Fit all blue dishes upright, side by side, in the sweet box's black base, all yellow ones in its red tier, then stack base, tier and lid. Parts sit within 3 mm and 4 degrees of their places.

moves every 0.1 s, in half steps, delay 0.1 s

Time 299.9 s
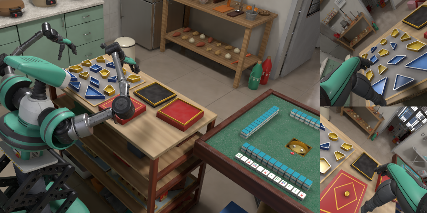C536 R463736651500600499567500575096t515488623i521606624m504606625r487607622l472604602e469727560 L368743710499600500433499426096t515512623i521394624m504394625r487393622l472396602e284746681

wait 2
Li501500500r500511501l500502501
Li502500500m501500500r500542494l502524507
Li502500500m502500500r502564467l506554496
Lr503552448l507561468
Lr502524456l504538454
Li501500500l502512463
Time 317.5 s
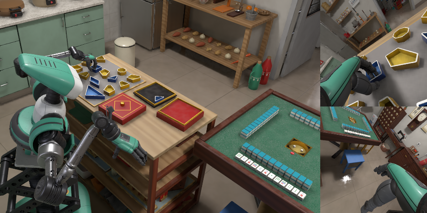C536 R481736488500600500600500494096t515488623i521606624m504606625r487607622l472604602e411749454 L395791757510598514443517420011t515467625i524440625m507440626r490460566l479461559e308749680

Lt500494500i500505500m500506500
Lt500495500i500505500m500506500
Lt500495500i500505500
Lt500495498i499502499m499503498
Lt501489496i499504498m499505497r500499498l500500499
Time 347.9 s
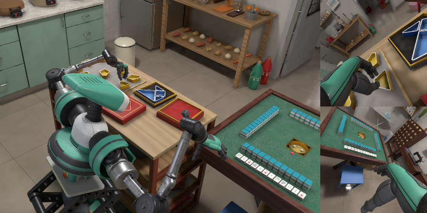C536 R560736496500600500596500528096t515488623i521606624m504606625r487607622l472604602e506749440 L450780714501600502435502424014t515468625i524438626m507438625r490460566l479461559e361750652

L392498521498498500500
L392500521498496500500
L393502518
L402504519
L419514514498498502500
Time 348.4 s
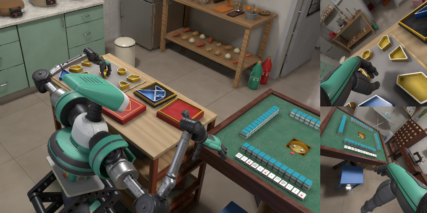C536 R560736496500600500596500528096t515488623i521606624m504606625r487607622l472604602e506749440 L422780719501600501437501422014t515468625i524438626m507438625r490460566l479461559e347746640

L441522512
L469518507500498500500
L488506503
hold
hold
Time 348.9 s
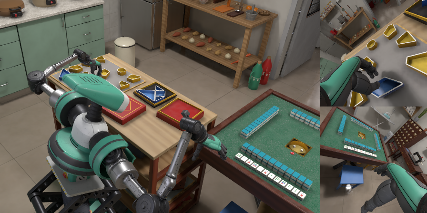C536 R560736496500600500596500528096t515488623i521606624m504606625r487607622l472604602e506749440 L409784721501600500438501421014t515468625i524438626m507438625r490460566l479461559e343745635

hold
L500500500
L500506500
L502518500498502502500
L502530500
L502538500
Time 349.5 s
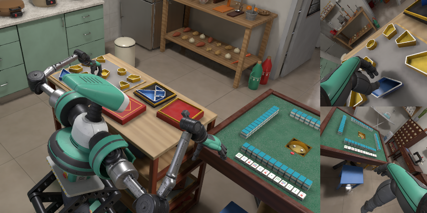C536 R560736496500600500596500528096t515488623i521606624m504606625r487607622l472604602e506749440 L409785721500600500438500422014t515468625i524438626m507438625r490460566l479461559e343745635

L500532500
hold
hold
hold
Lt500494500i500507500m500505500
hold
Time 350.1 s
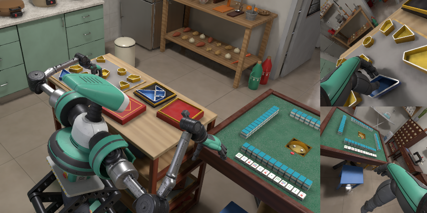C536 R560736496500600500596500528096t515488623i521606624m504606625r487607622l472604602e506749440 L409791721499600500438499422014t515468625i524438626m507438625r490460566l479461559e343745635

Lt500494500i500508500m500505500
Lt500494500i500507499m500506500
L500484498t500494500m500505500
L502458498t500497499m500501500
L520440497t501491496i498505498m499502498r500500499
